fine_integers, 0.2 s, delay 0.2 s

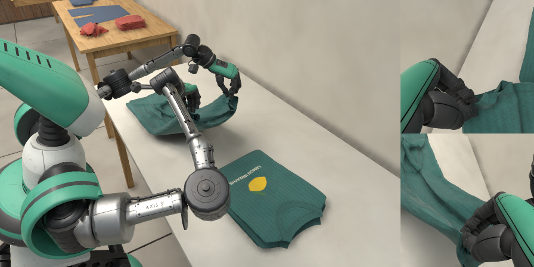R 484 70 243, 20 2 -98, 61 78 14, 0, tips 13 50 120, 17 59 126, 2 56 126, -13 50 121, -28 52 109. L 676 96 239, 19 3 -98, -78 62 -13, 0, tips 15 -39 125, 22 -52 126, 3 -53 126, -12 -47 122, -27 -49 109. Base. Camera 146 -719 793, 35 72 -60, 88 -47 -4
48414,7025,24272,9735,27896,1332,0,1302,5046,11995,1718,5894,12569,212,5608,12559,-1293,5050,12121,-2793,5246,10903,67585,9630,23908,-12989,26544,-878,0,1510,-3896,12503,2202,-5172,12607,323,-5312,12605,-1246,-4745,12193,-2721,-4924,10896,0,0,0

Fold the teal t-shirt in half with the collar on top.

49405,6434,30393,9186,27301,1879,41,1916,7057,10877,1938,3797,11672,429,4508,12051,-1294,5043,12122,-2784,5242,10904,68596,9385,30024,-12852,25749,-1263,33,1989,-7647,10527,1930,-3076,11529,470,-4124,11980,-1244,-4732,12188,-2713,-4920,10897,-12,12,0
